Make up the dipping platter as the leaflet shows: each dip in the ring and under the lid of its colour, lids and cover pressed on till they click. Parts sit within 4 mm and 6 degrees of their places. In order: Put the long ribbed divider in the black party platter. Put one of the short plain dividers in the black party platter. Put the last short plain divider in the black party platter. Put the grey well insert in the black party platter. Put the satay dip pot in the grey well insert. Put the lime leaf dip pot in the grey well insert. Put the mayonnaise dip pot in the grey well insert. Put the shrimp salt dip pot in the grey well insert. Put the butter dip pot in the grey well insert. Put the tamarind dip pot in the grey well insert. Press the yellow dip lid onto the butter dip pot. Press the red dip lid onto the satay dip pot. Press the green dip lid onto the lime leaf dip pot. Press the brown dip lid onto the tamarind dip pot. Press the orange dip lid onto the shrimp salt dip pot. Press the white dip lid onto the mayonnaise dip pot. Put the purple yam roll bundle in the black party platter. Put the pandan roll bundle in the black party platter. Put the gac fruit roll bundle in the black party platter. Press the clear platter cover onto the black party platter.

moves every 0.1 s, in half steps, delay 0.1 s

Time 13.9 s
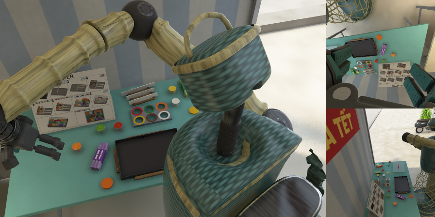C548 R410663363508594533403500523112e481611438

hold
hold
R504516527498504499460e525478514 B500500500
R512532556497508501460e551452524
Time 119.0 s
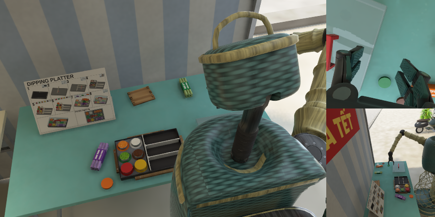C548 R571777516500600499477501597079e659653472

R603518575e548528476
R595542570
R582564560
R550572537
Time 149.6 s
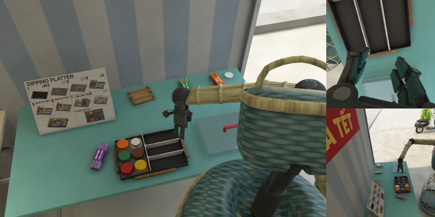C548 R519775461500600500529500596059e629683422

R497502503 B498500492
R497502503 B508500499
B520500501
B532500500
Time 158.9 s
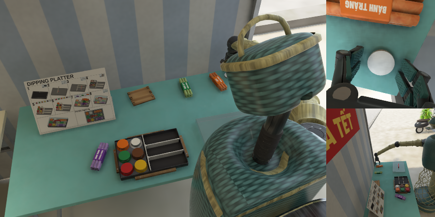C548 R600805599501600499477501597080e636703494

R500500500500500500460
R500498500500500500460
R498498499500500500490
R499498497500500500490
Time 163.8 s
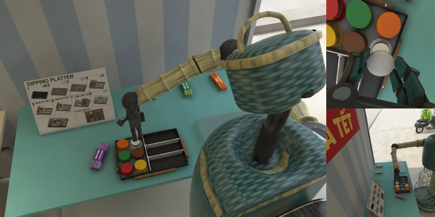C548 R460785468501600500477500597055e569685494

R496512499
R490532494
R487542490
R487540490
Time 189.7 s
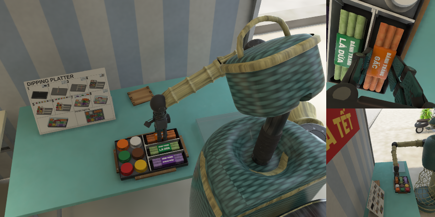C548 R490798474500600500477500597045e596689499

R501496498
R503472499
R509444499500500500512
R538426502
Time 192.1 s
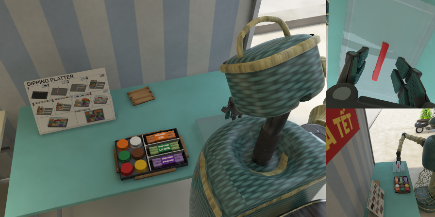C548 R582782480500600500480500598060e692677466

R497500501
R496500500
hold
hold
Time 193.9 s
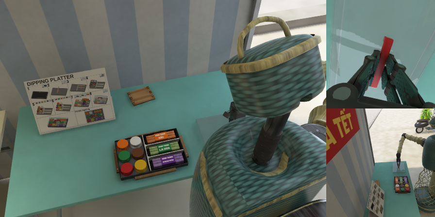C548 R586792481501600500481500598015e692680467

R498494499
R498468499
R496438499e515488484
R483406495
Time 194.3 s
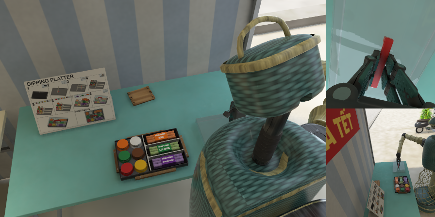C548 R586789481501600500481500598015e693679466

R466394489
R432408482
R404436475498498499500e422468562
R384460471
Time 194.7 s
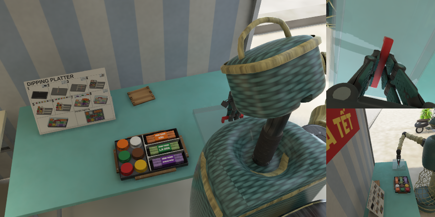C548 R575768479500600501481500598015e686671471

R378478467
R378490467500498500500e374482575
R378496467e366492567
R375500468499498502500e363494558
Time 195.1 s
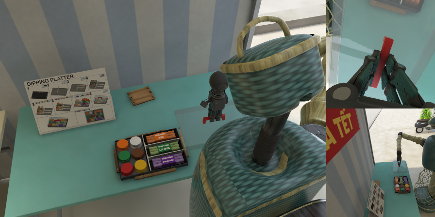C548 R553763473502600500480500598015e665667484

R376500466e365498548
R376498466501498503500e360498539
R376498466e361500531
R375500468499498502500e366504522
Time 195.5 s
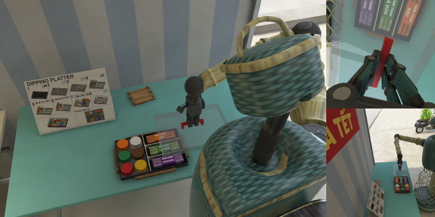C548 R526764466501600500479500598015e635666495

R375500468499498502500e369506515
R377502468e370508507
R381508468502498501500e369514500
R381524468
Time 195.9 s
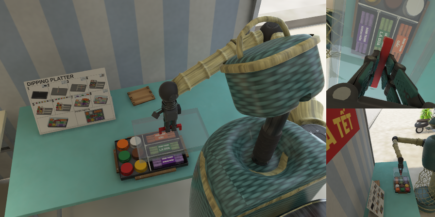C548 R496764458501600500478500598015e597668498

R393538472501498503500
R430552481
R467552491
R492532499
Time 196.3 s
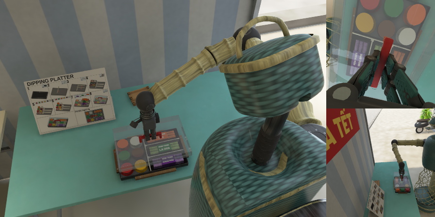C548 R476773452501600500477500597015e579675497

R499510502
hold
hold
hold
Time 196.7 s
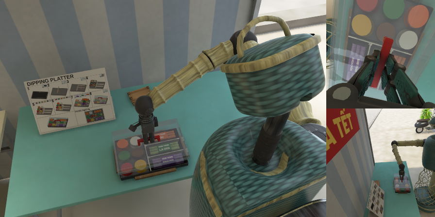C548 R476776452500600501477500597015e579676497

hold
R504498501
hold
R503498499
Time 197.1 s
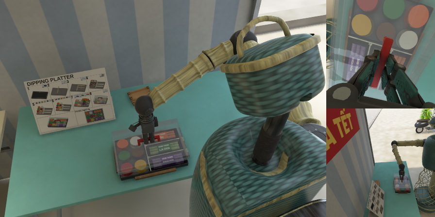C548 R476776453501600501477500597015e580675497

hold
hold
hold
R497512497503500499500
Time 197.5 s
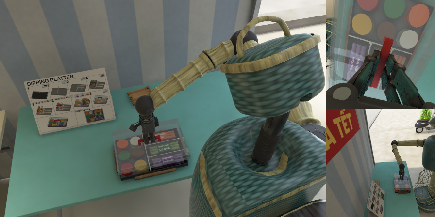C548 R477776453501600501477500597015e580675497

R496524494503500497500
R496528490503500497500
R497526492504500500500
R498522495e488516497
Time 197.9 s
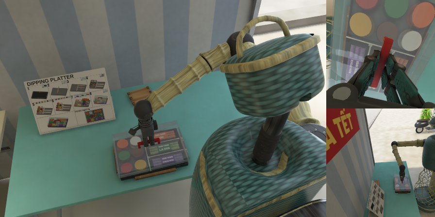C548 R476782451502600504477497597015e575678496

R499518497e495516502
R503512503500500500500e501512503
R505506509
R503500510
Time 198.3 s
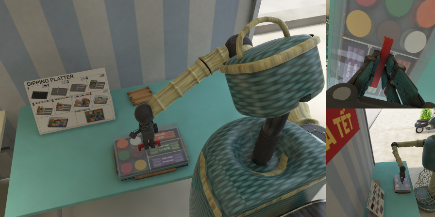C548 R476785452502600504477497597015e576680496

R503506503497500501500
R503506503496500500500
R503508503496500500500
R502508501
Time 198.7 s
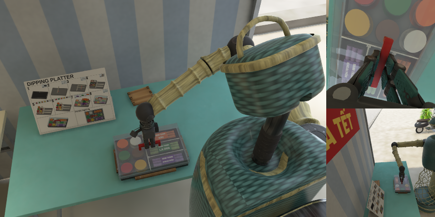C548 R477787452500600500477500597015e578682497

R501510498
R499516497
R501524498
R501526498
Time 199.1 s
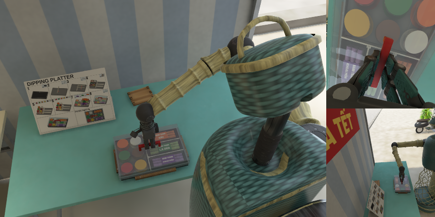C548 R476787452501600501477500597015e578683496

R499526497498500499500
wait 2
R499518497
R499510497
R499504497
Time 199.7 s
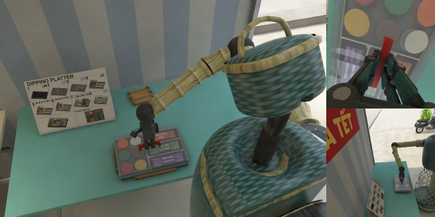C548 R476787452501600500477500597015e578683496

R499498497
R499496497
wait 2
R501498498
R501502498500500500525
hold
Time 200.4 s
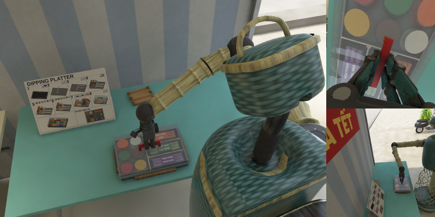C548 R476787452501600500477500597015e577682496

hold
hold
R500494500
R500466500
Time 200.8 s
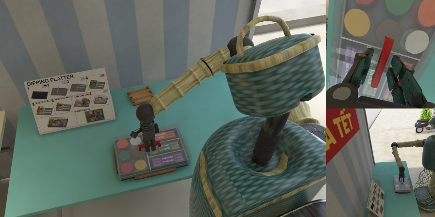C548 R476788452501600500477500597040e577683496

R500432500500500500540
R501400492500500500540e514446501
R503378482500500500540e518436498
R508378464498500499540
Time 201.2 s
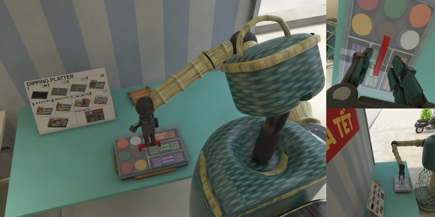C548 R477770451500600500477500597066e581670497

R511386451498500499533
R510404452
R509434461
R504466478
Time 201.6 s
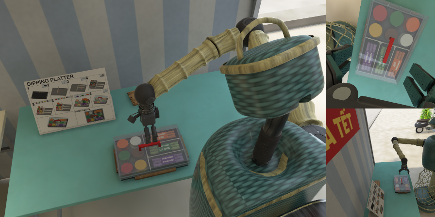C548 R479749443500600500477500597112e582660495

R501490492
hold
hold
hold
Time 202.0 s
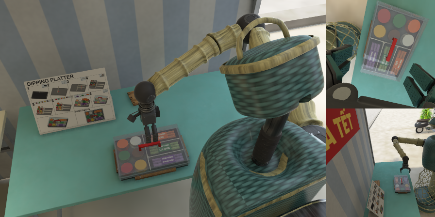C548 R479745440500600500477500597111e582657495

hold
R498500499
hold
R498500499
hold
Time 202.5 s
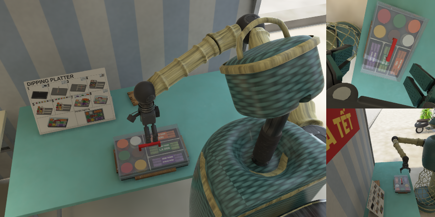C548 R479745440500600500477500597112e582657495

hold
hold
hold
hold
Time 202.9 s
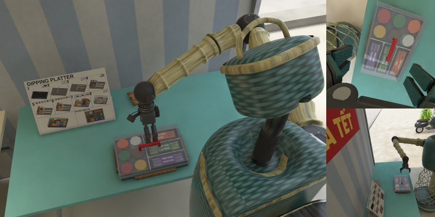C548 R479745440500600500477500597112e582657495

hold
hold
hold
hold
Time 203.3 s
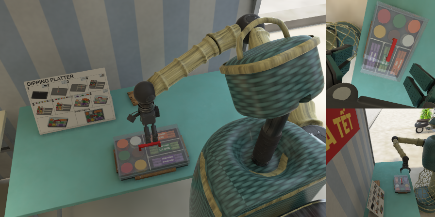C548 R479745440500600500477500597112e582657495

done
